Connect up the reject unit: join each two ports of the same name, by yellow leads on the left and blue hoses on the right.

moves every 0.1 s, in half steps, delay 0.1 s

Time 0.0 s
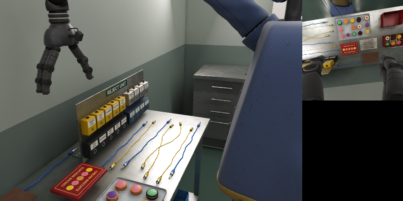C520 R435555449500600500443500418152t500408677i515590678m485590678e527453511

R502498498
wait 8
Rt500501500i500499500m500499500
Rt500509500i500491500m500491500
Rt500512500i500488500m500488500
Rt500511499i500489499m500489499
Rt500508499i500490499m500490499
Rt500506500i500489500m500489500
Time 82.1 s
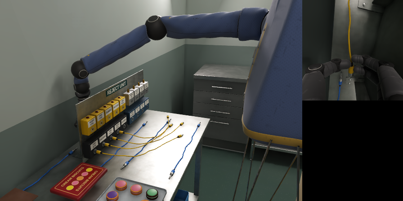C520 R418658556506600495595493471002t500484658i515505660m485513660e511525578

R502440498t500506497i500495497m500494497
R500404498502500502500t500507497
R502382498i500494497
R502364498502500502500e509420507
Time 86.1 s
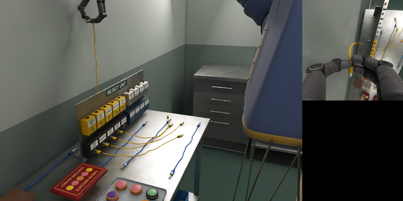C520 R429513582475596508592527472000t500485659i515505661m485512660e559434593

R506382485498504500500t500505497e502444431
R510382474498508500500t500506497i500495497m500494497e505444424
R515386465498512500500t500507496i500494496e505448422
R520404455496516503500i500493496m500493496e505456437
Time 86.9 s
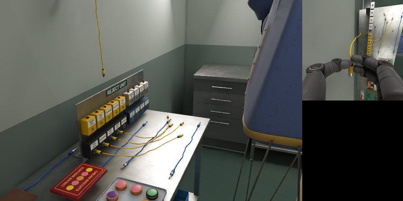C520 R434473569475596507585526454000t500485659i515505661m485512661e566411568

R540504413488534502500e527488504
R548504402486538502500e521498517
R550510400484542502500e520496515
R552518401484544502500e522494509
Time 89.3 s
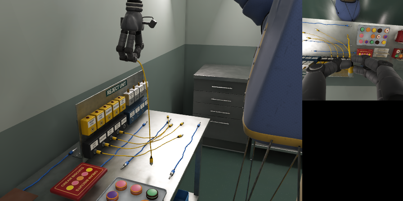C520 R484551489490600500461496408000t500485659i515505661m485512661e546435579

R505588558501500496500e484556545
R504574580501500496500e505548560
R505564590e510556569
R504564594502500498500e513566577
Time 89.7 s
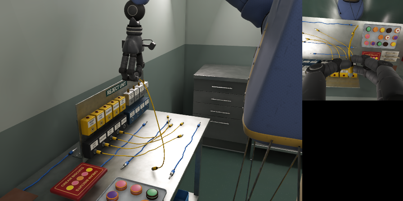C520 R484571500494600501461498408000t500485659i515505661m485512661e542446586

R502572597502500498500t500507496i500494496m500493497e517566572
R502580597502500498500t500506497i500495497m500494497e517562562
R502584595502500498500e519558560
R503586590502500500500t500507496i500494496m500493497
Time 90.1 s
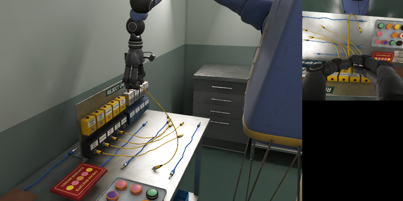C520 R485587522496600501461499408000t500485659i515505661m485512661e546459602

R505588588t500508496
R505590586502500502500i500493495m500492496e522564553
R504594584503500504500e521562547
R504596578i500493496e519566544
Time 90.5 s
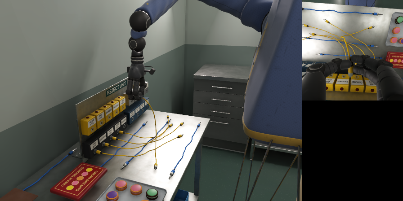C520 R485607542497600501461500408000t500485659i515504661m485512661e551472614

R503600574e516570540
R502604570e516572538
R501604564503500504500e511572531
R492598556e503570522
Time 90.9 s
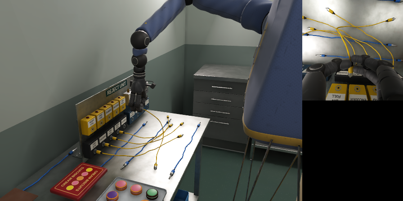C520 R485629559496600502461500408000t500485659i515504661m485512661e554486622

R482590543e494564511
R472578530e491576509
R467566521e500594516
R470552515e507594517
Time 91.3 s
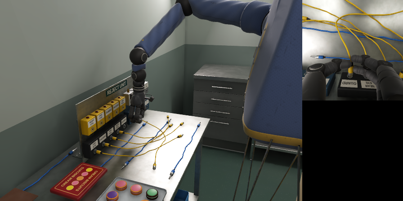C520 R482649570495600502461500408000t500485659i515504661m485512661e553500625

R475538510e503566510
R482520503
R490510498t500507496i500494496m500493497
R493504497t500505497i500496497m500495497
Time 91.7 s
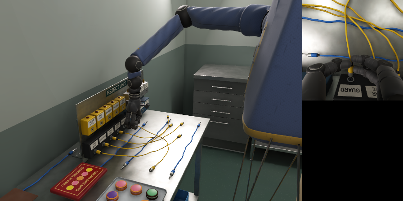C520 R476659573495600502461500408000t500485659i515504661m485512661e552514626

Rt500504498i500496498m500495498
R500498498500500502500
hold
hold
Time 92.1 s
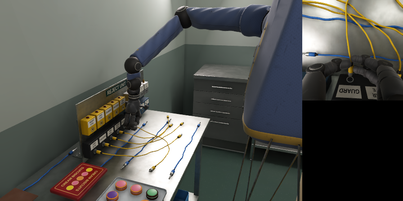C520 R475660573494600503461500408001t500485659i515505661m485512661e552515626

hold
hold
R500496498
hold
R500496498
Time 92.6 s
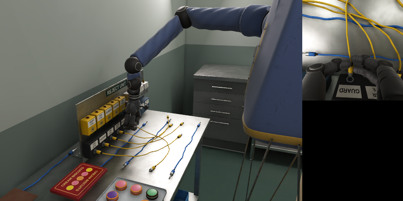C520 R475660573494600503461500408001t500485659i515505661m485512661e552515626

hold
hold
R492504501500498502500
R485508506501496504500
R483506507
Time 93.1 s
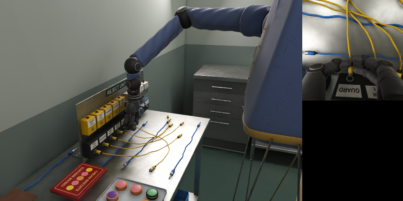C520 R474661574493600503462500407001t500485659i515505661m485512661e552515626

R485500506
R486496504
R486496504t500505497i500496497
R482496505t500506497i500495497
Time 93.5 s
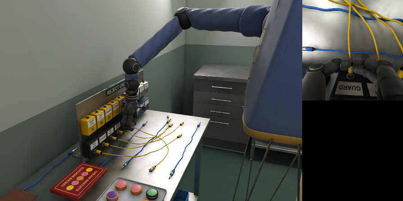C520 R471661575492600503463500407001t500485659i515504661m485512661e551516625

R481496507m500494497
R486496504t500507496i500494496m500493496
Rt500508496
R496496501t500509495i500493496m500492496
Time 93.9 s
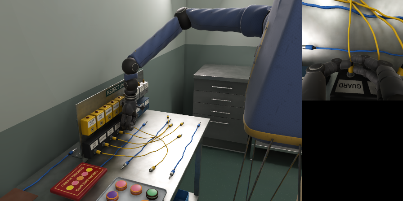C520 R470661576492600503463500407000t500485659i515504661m485512661e551517625

R502496498
R503496495
hold
hold
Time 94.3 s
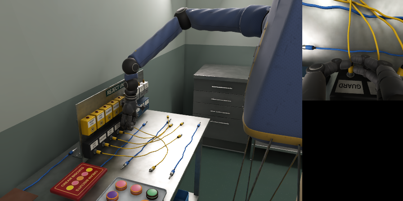C520 R470661575492600503463500407000t500485659i515504661m485511661e551517625

Ri500494496
R502496498502498500500t500504496i500500497m500497497
Rt500497499i500511499m500505499e495496497
R502494498500500500500t500492499i500517499m500510499
R507476495t500491500i500516500m500511500
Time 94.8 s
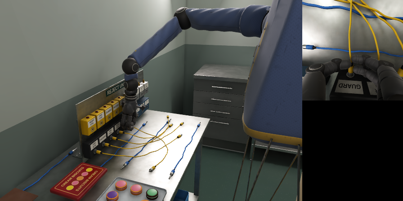C520 R470661576492600503464500407003t500484658i515507660m485513660e551516625

R517458491m500507501
R534442483502500502500i500504500
R554436472503500504500i500501500e531462518
R565436458503500506500e535462521
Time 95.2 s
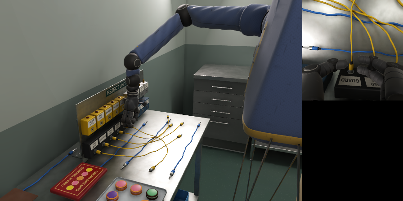C520 R474654574491600504463500407024t500476658i515523660m485522660e554511627

R565436446503502506500e526466514
R551436424503502506500t500501500e502466498
R539444409503502506500e479472481
R531442398503502506500e465470471
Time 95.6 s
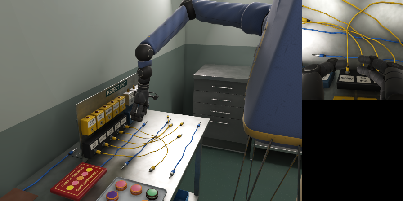C520 R486640563486599506462500407024t500475658i515523660m485522660e559503629

R527446399503502506500e456470462
R520456420
R516470445502500502500
R509482468
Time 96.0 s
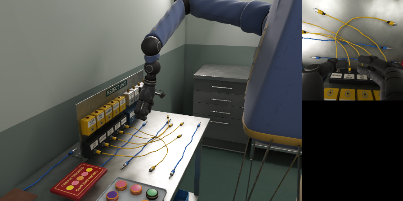C520 R492630543482598508461500408024t500476658i515523660m485523660e550496622

R506490483500500500500
hold
R501496496
hold
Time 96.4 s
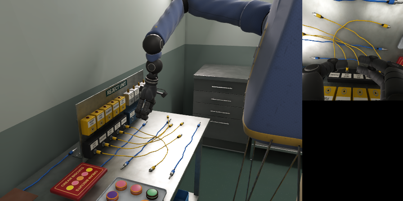C520 R493627539481598508461500408024t500476658i515523660m485523660e547495619

hold
R505508481500488498500
R509518462500474498500
R514530443499458496500e478524487
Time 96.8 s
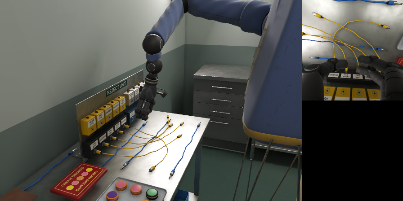C520 R494628538481598507464500407024t500476658i515523660m485523660e547495619

R518538429497448492500e471528480
R520542420499442492500
R518540418499442492500
R520542418501440492500
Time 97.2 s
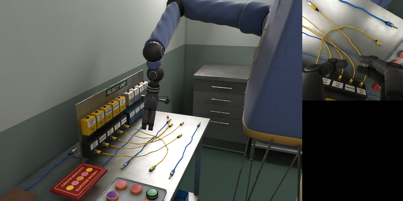C520 R497636524484599501500501400024t500476658i515523660m485523660e539500613

R520544420501440492500e450532451
R520544420501440492500e447530441
R517546425503440493500e449530443
R515554437503442493500e453536442
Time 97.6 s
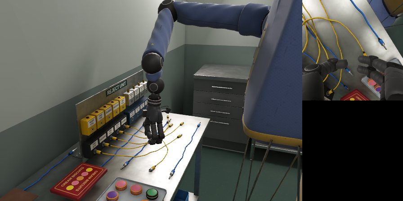C520 R501646507492600497543501410024t500476658i515523660m485523660e527507601

R513558452503444493500
R508550471503454495500
R504538487502470498500
R501524496502482500500
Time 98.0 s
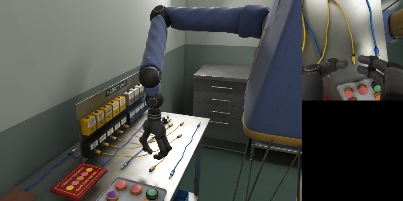C520 R503658497498600497575500434024t500476658i515523660m485523660e518514589

R502510498
R502502498500498500500
hold
hold
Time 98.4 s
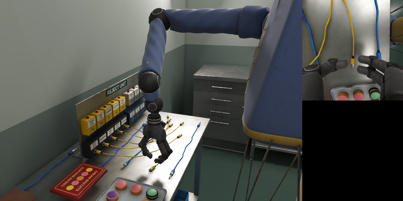C520 R503662497498600498580500441024t500476658i515523660m485523660e517517587

hold
hold
R500500498
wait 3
R504516499500498500500
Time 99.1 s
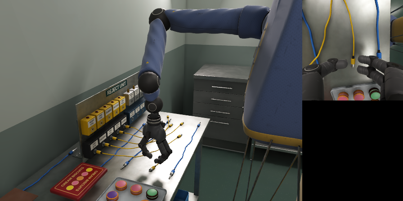C520 R503662497499600498580500440024t500476658i515523660m485523660e517517587

R508532499500496500500
R508540499
R504534499500498502500e496526499
R504530497
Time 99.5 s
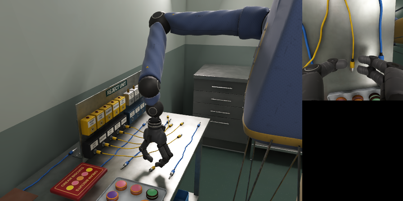C520 R504668497499600498581500442024t500476658i515523660m485523660e516522587

R499522496
R502514498
hold
hold
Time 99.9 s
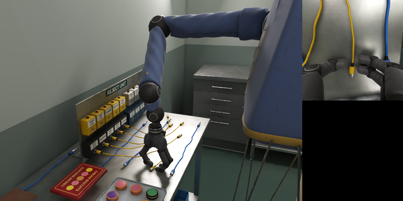C520 R504673497498600498582500442023t500476658i515522659m485522660e516525586

Rt500504501i500497501m500496500
Ri500496501m500495500
Rt500504500i500496501m500495500
Rt500503500i500496501m500495500
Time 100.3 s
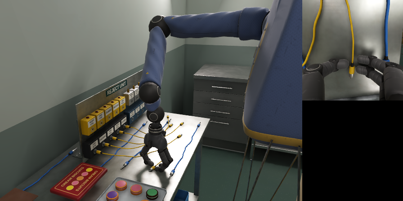C520 R504673497498600498582500442017t500480658i515519660m485519660e516525586

Rt500503500i500496500m500495500
Rt500503500i500496500m500495500
Rt500503500i500496501m500495500
Rt500503500i500496501m500498500
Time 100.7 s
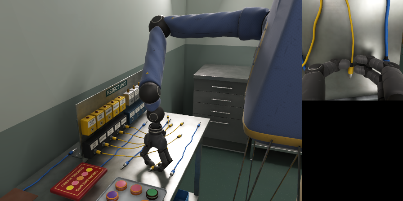C520 R504673497498600498582500442008t500483658i515515659m485513660e516525586

Rt500498500i500496501m500501500
Ri500496500
Ri500496500
Ri500496501
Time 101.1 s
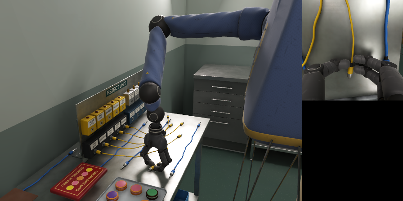C520 R504673497498600498582500442007t500482658i515510659m485513660e516525586

Ri500496501
Ri500496501
Ri500496501
Rt500503500i500501500m500499500
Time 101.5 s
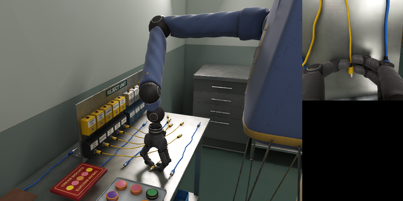C520 R505673497498600498582500442006t500481658i515505659m485514660e516525586

Rt500505499i500500499m500497499
Rt500507498i500498499m500495498
R502498498i500497499
R502488498
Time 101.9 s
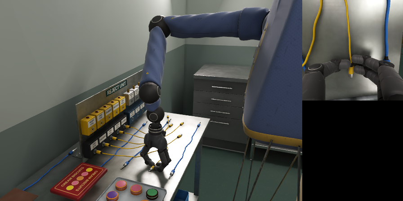C520 R504673497498600498582500442003t500484658i515506659m485513660e516525586

R502476498m500495498
R502454498i500496498
R500440498t500505498e503452506
R500438498
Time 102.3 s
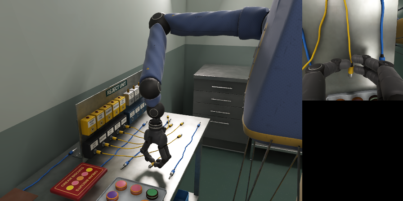C520 R504667497498600497582500442002t500484658i515505660m485512660e517522587

R500450498
R502472498
Rm500495498
hold
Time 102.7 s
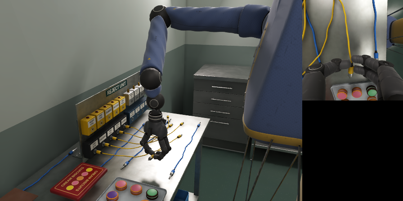C520 R505658497498600497582500442002t500485658i515505660m485512660e517514588

hold
R496474501502508500500t500506497i500495498m500494497
R493446505502518500500t500507496i500494497m500493497
R485414510500528500500e522442523
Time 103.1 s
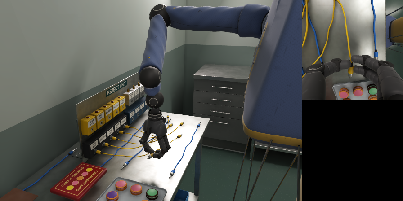C520 R504655498498600498579501439001t500485658i515505660m485512660e517512588

R484396515500538500500t500507496e528426528
R479384519500544500500e535420533
R476382526500548500500e542424536
R471384535500556500500e548426539
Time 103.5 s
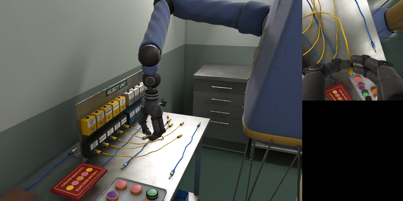C520 R500633502497600498559500419001t500485658i515505660m485512660e523497593

R468390541500560498500e550432539
R465396550500562498500e552440539
R464404558502564500500
R462416568502564500500
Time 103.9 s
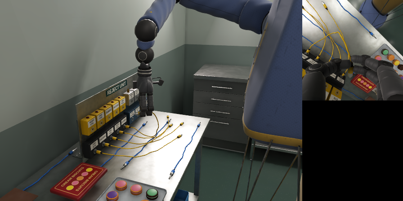C520 R492610512496600499517500402001t500485658i515505660m485512660e534482602

R457434575502562500500
R453480578502554500500e534502535
R450528570502544502500e511528523
R456572547502530502500e490552512
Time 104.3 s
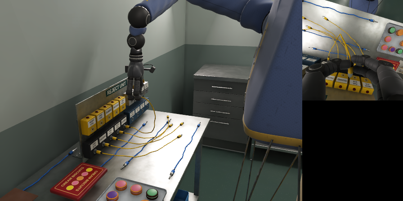C520 R483601529496600501474500403001t500485658i515505660m485512660e543477610

R463594522502514502500e476564504
R465600511502506502500e471570498
R461588510e473564494
R456574515500500502500e474556490
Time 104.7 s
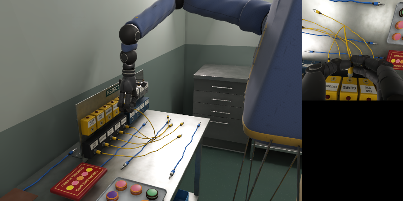C520 R474620535496600502463500407001t500485658i515505660m485512660e539489610

R450558518500500502500e478544489
R454538515
R465524511
R479510505
